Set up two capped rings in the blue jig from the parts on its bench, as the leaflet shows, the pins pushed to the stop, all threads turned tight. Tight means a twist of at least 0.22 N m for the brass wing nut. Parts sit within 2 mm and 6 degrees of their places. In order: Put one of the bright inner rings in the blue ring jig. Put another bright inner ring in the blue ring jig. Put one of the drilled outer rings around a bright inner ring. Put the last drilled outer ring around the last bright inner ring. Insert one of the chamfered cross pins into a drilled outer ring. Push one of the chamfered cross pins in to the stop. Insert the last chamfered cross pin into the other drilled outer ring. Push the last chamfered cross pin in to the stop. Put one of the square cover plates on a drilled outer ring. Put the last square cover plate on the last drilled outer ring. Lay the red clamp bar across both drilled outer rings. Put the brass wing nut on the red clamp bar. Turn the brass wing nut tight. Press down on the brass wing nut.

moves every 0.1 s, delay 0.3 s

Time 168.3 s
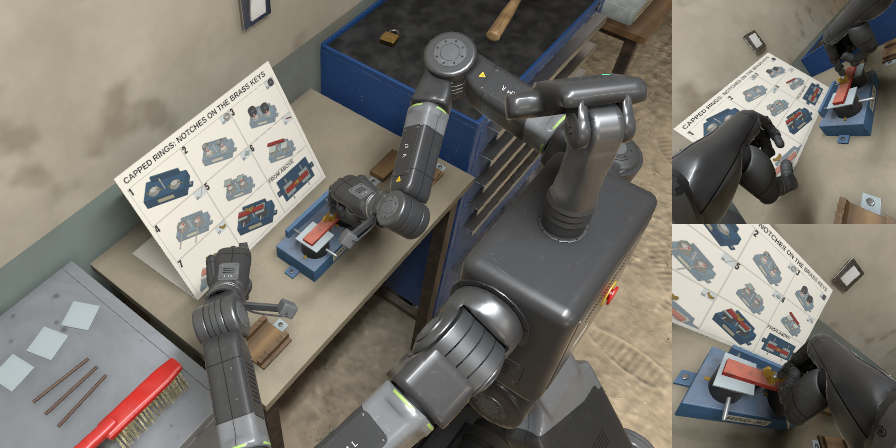C552 R505759463478594528444465575000t521544580i516557627m506543575r490540566l477539560e560695499 L461757423499591541505541409009t517470606i518436608m506456574r490460566l479461559e484729307

R511484504i503483494e504488502
R508487501i503484494e501491499
Ri500501501
Ri499506502
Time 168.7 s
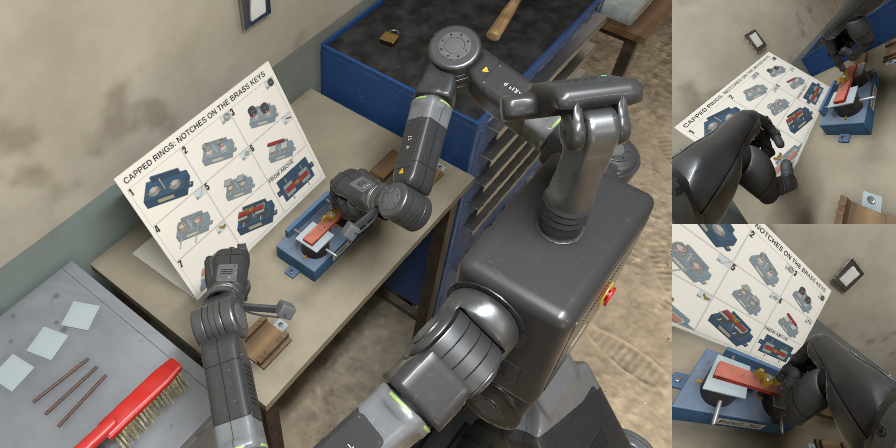C552 R507756466479594527443466575000t521544580i518544623m506543575r490540566l477539560e563692502 L462757423499591541505541409009t517470606i518436608m506456574r490460566l479461559e484729308

hold
Ri499504502
Ri499505502
Ri500502501
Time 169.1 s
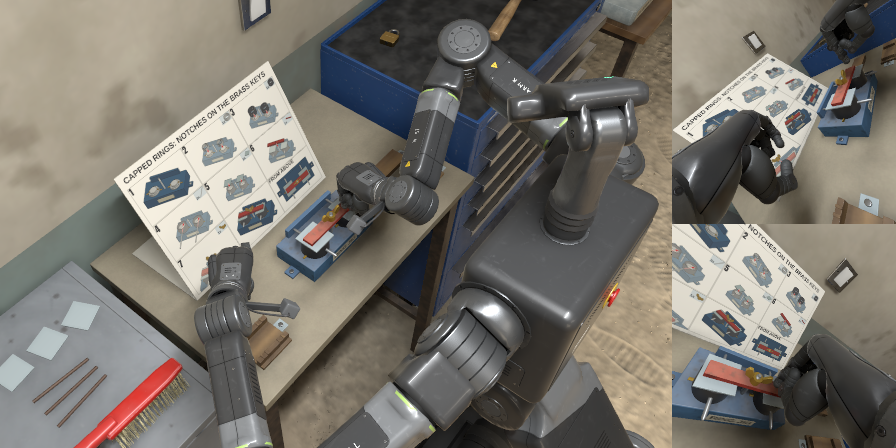C552 R508753466479594527443466575000t521543580i518544623m506543575r490540566l477539560e563690501 L462756423499591541505541409009t517470606i518436608m506456574r490460566l479461559e484730308

Ri500501500
R502499501
hold
hold
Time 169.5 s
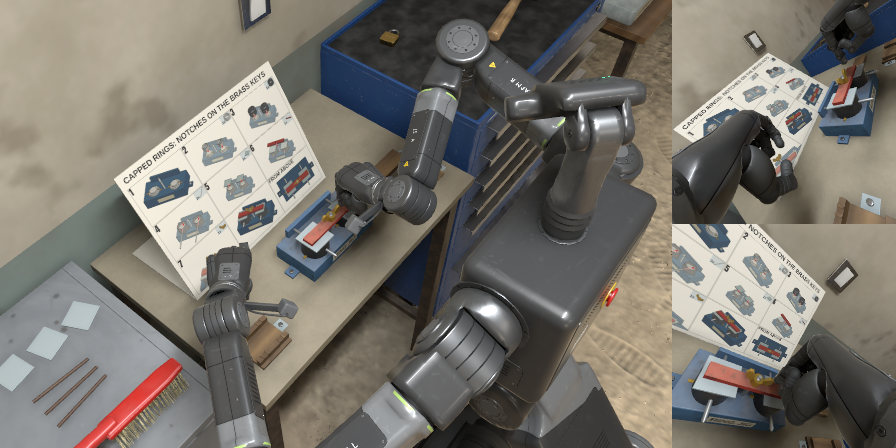C552 R508753466479594527444466575000t521544580i517548625m506543575r490540566l477539560e563690501 L462756423498591541505541409009t517470606i518436608m506456574r490460566l479461559e484730308

R501499500i500502501
hold
R501499500500499500500
R501499501500496500500i499501500
R500500502500493500500i499501500
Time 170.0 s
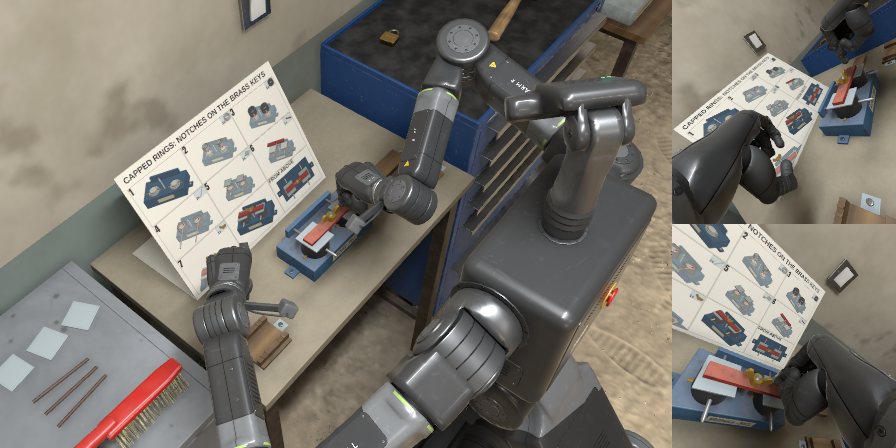C552 R508753466479594527443466575000t521544580i518546624m506543575r490540566l477539560e563690502 L462756423499591541505541409009t517470606i518436608m506456574r490460566l479461559e484730308

R500500502500490500500
R500500502500489500500i500502501
R500499502500488500500i500502501
R500500502500487500500
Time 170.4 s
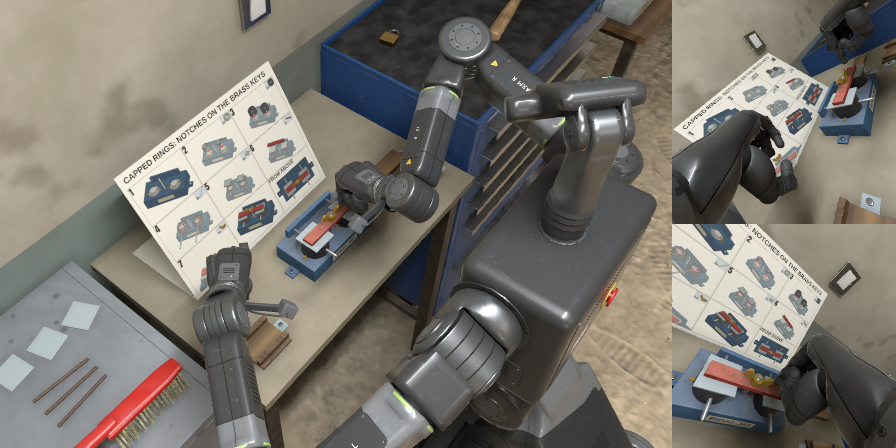C552 R508754466478594526439466571000t521544580i518546624m506543575r490540566l477539560e566690504 L462756423499591541505541409009t517470606i518436608m506456574r490460566l479461559e484730308

R499500502499487501500e517494511
R499500502499488501500
R499499502500488500500
R500500502500488500500
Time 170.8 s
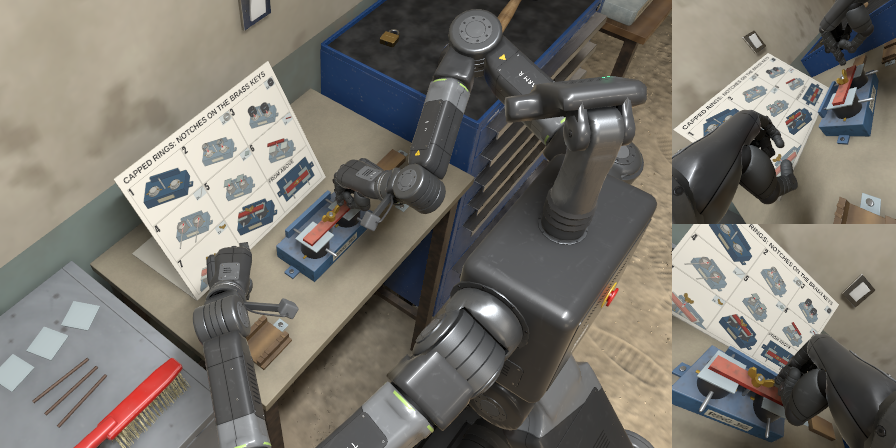C552 R507754467474594522427466559000t521544580i518547624m506543575r490540566l477539560e572688508 L462756423499591541505541409009t517470606i518436608m506456574r490460566l479461559e484730308

R500499503500487500500
R500500503500488500500
R499499503500488500500e517497508
R499500502499488500500
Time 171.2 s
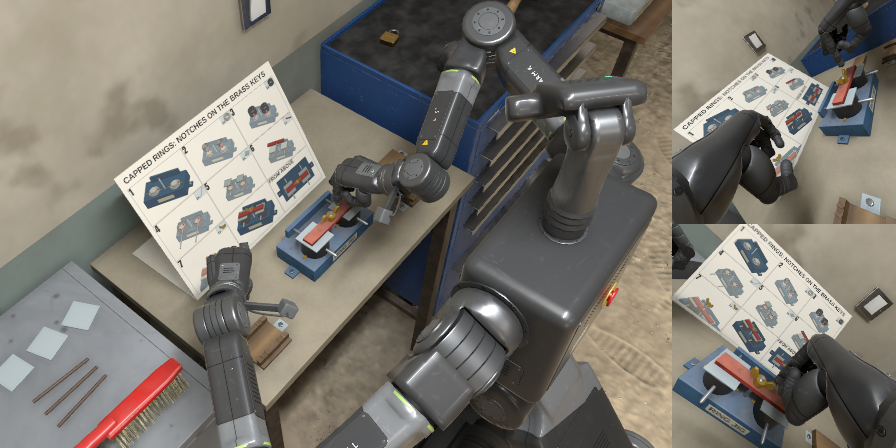C552 R506754467470594517418466546000t521544580i518548625m506543575r490540566l477539560e579687512 L462756423499591541505541409009t517470606i518436608m506456574r490460566l479461559e484730308

R499499502499488501500
R500500502499488501500
R499499503500488500500e516497506
R499500503500488500500
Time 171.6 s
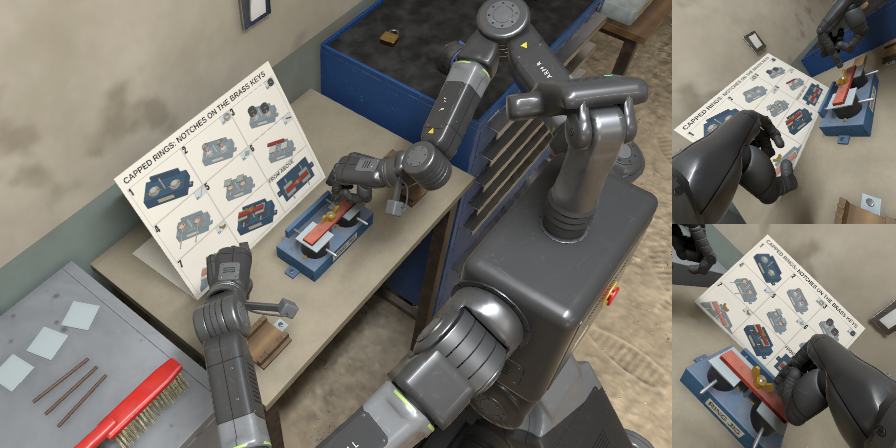C552 R506754468468594512411466532000t521544580i518548625m506543575r490540566l477539560e586686515 L462756423498591541504541409009t517470606i518436608m506456574r490460566l479461559e484729308

R499500503500488500500
R500501503500487500500
R499499503500487501500
R499499503499488501500e512495502
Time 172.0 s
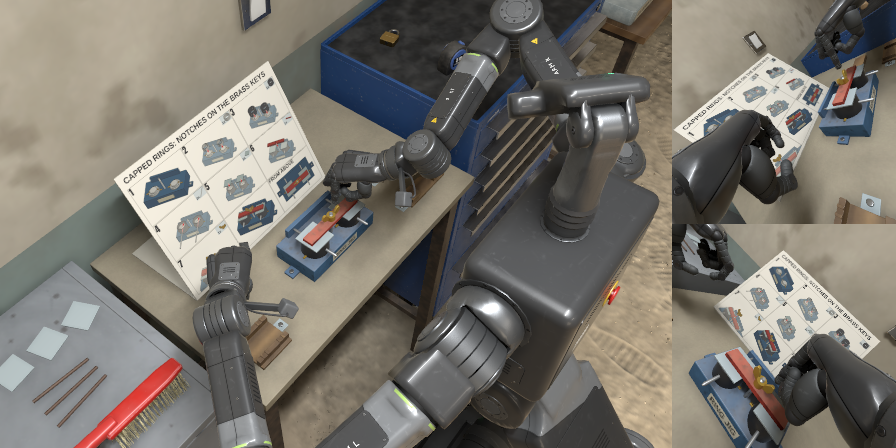C552 R505754468467594506407466516000t521544580i518548625m506543575r490540566l477539560e592686517 L462756423498591541504541409009t517470606i518436608m506456574r490460566l479461559e484729308

R499499502499488500500
R499499502500488500500
R498498502500488500500
R499500503500488500500
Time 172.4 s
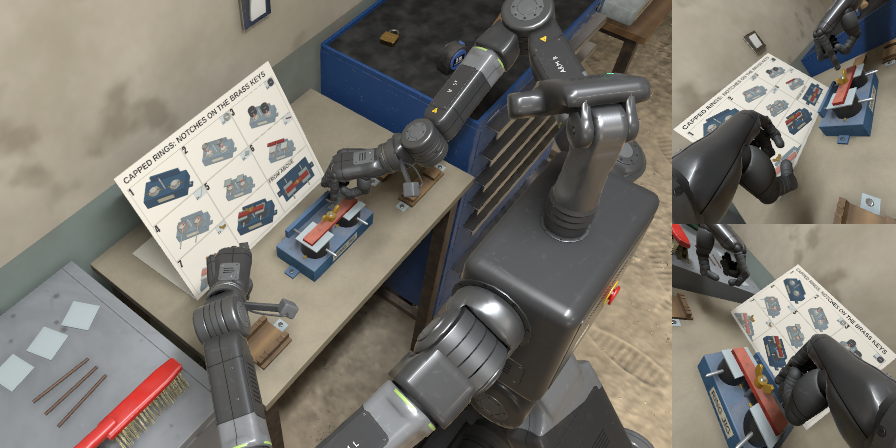C552 R504755469466594500406466500000t521544580i518548625m506543575r490540566l477539560e597684518 L462757423499591541505541409009t517470606i518436608m506456574r490460566l479461559e484730308

R499500503500488500500
R499500502500488500500
R498499502499488500500
R499500502499488500500
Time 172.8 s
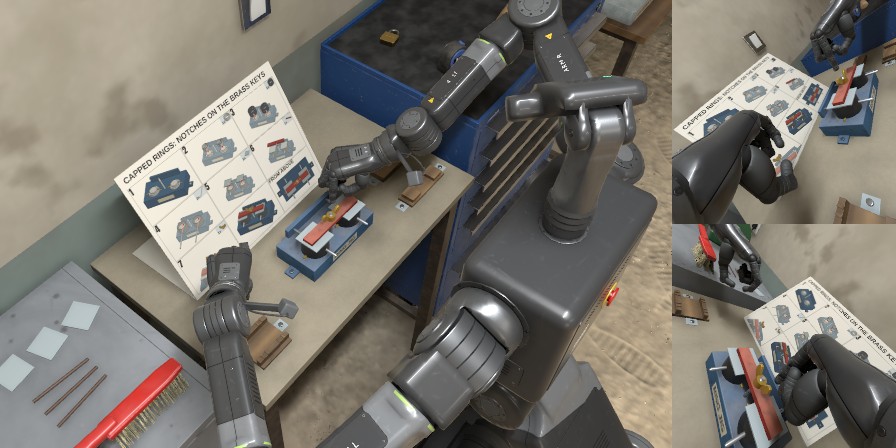C552 R503755470467594494407466484000t521544580i518548625m506543575r490540566l477539560e599682518 L462756423498591541505541409009t517470606i518436608m506456574r490460566l479461559e484730308

R499500502500490500500
R500500502500492500500
R500499501
hold
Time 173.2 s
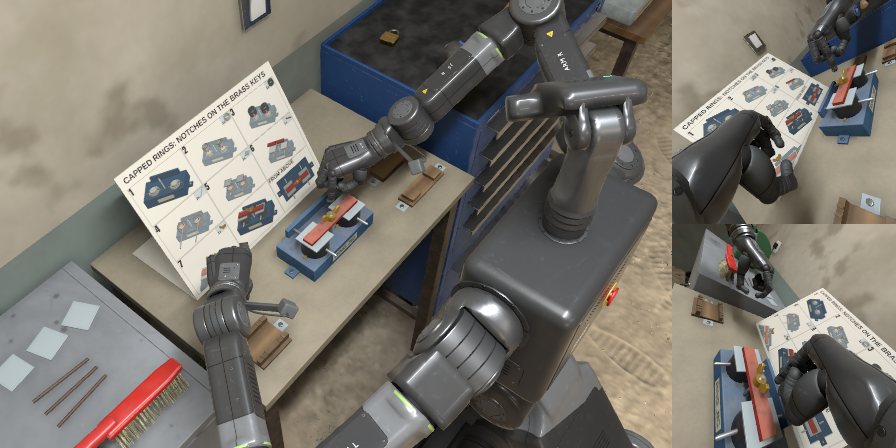C552 R502755470468594488411466469000t521544580i518548625m506543575r490540566l477539560e598679517 L462756423498591541505541409009t517470606i518436608m506456574r490460566l479461559e484730308

hold
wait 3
R500499499
hold
hold
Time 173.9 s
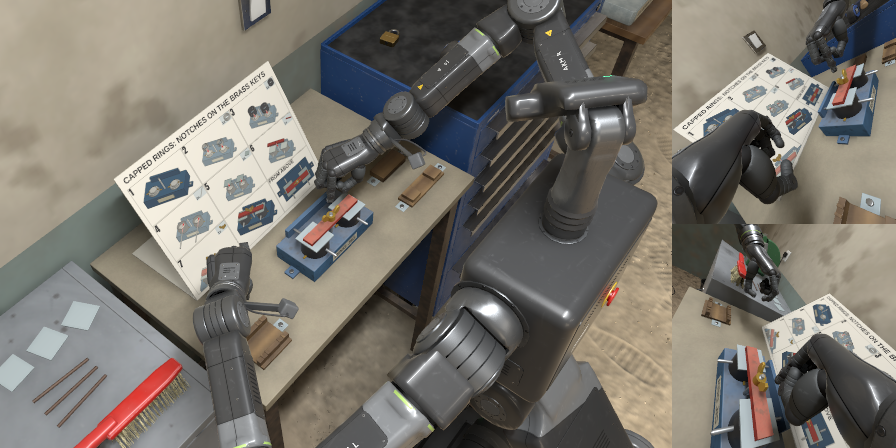C552 R502755471469594487413466464000t521544580i518548625m506543575r490540566l477539560e597678517 L462756423498591541505541409009t517470606i518436608m506456574r490460566l479461559e484730308

hold
R502504501500499501500
R503509501
R503511502
R502509501500501500500
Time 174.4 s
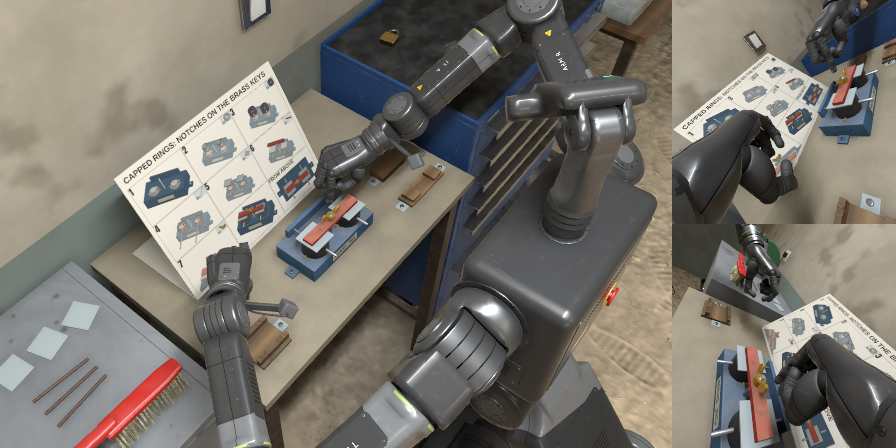C552 R502755470469594487413466464000t521544580i518548625m506543575r490540566l477539560e597679517 L462756423498591541505541409009t517470606i518436608m506456574r490460566l479461559e484730308

R504505499500507500500
R507502497500512500500
R509499497500510500500
R509499496
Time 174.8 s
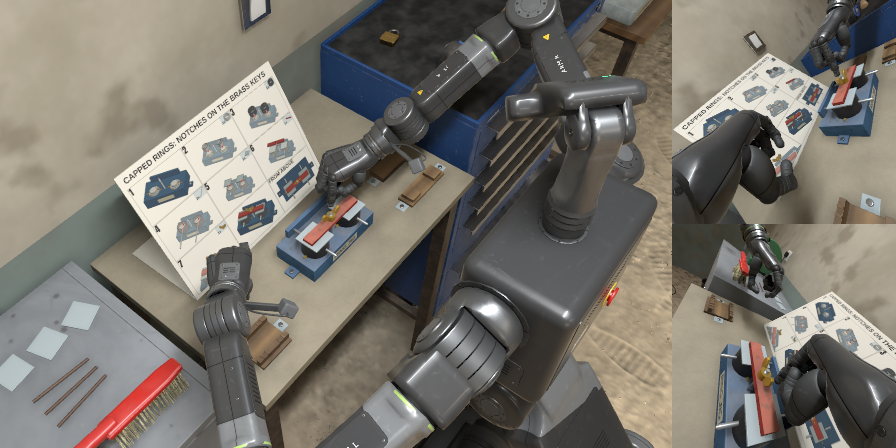C552 R502759471468594487413466464000t521544580i518548625m506543575r490540566l477539560e598684519 L462756423498591541505541409009t517470606i518436608m506456574r490460566l479461559e484730308

R507499495
R507499494
R506499494i500496499
R505499494500499500500
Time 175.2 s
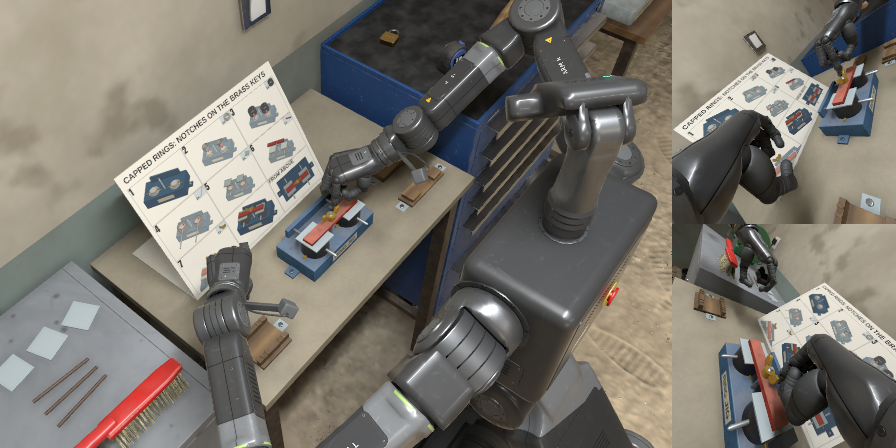C552 R505760470467594491410466475000t521544580i517551625m506543575r490540566l477539560e601687520 L462756423499591541505541409009t517470606i518436608m506456574r490460566l479461559e484730308

Ri501494498
Ri501493498
Ri501492498
R505500494500495500500i501491497
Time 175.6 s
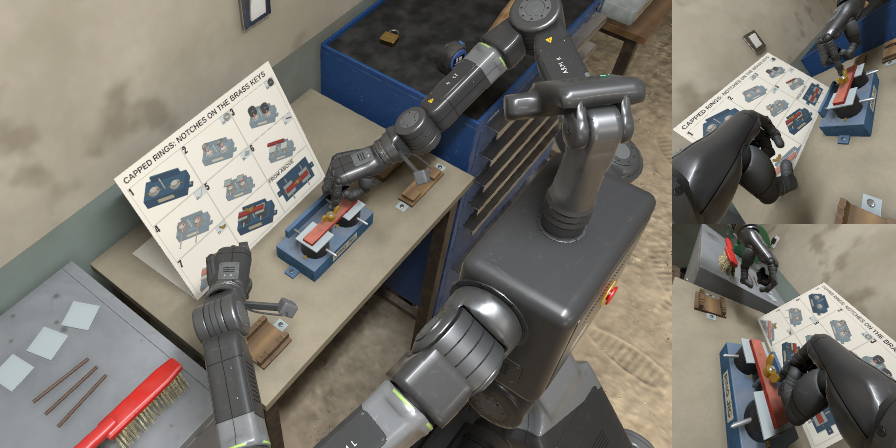C552 R505760470467594491410466475000t521544580i516553626m506543575r490540566l477539560e601687520 L462756423499591541505541409009t517470606i518436608m506456574r490460566l479461559e484730308

R505500494500489500500
R505499494499484500500
R505499493499482499500
R506499492499485499500
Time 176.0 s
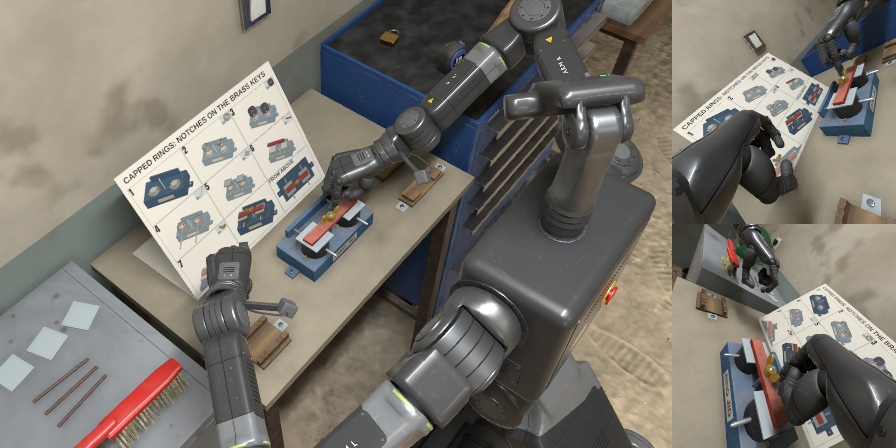C552 R505760470467594490411466470000t521544580i516553626m506543575r490540566l477539560e601686520 L462756423499591541505541409009t517470606i518436608m506456574r490460566l479461559e484730307

R507499490499489500500i502490497
R507499490499493500500
Ri502489496
Ri502487495
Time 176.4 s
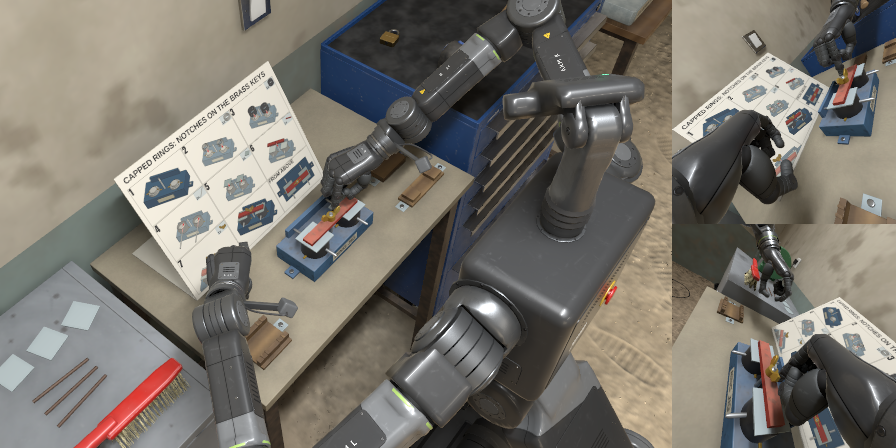C552 R505760470470594484418466455000t521544580i516552626m506543575r490540566l477539560e599682518 L462757423499591541505541409009t517470606i518436608m506456574r490460566l479461559e484730307

hold
Ri502488495
R508500493
R505499498
